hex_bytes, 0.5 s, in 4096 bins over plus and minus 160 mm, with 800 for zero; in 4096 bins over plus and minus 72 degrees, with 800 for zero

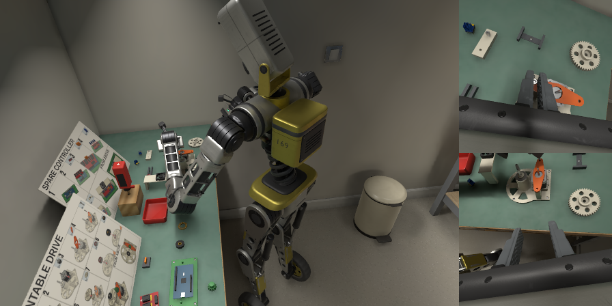R -95 765 1157, -64 73 -24, -34 1 94, 42. L -320 821 1112, -18 72 67, 97 1 26, 8. Base. Camera 902, -3 61 79, 100 6 0

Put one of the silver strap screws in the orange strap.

8008008008008008009F37A1801867800800800FFF800800800
